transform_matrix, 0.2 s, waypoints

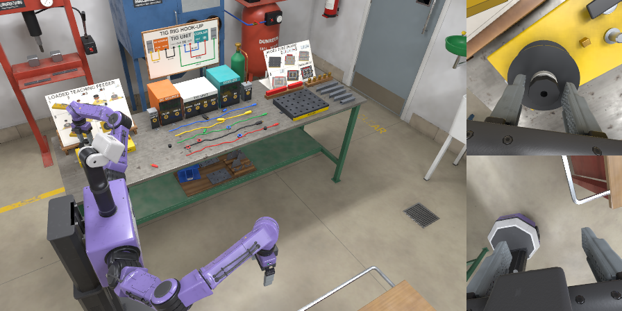R 516 -402 1123, 0 0 -100, 0 -100 0, 94. L -50 751 973, 1 0 -100, 83 -56 0, 48. Base. Camera 200 -975 2197, 26 71 -65, 94 -34 0
right matrix: 1.000 -0.001 0.000 0.516 -0.001 -1.000 0.000 -0.402 0.000 0.000 -1.000 1.123; gripper: 0.094
left matrix: 0.558 0.830 0.005 -0.050 0.830 -0.558 0.001 0.751 0.004 0.004 -1.000 0.973; gripper: 0.048
base: 0.000 0.000 0.000

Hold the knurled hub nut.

right matrix: 1.000 -0.001 0.000 0.516 -0.001 -1.000 0.000 -0.403 0.000 0.000 -1.000 1.122
left matrix: 0.565 0.825 0.001 -0.050 0.825 -0.565 0.002 0.752 0.003 0.000 -1.000 0.973; gripper: 0.000
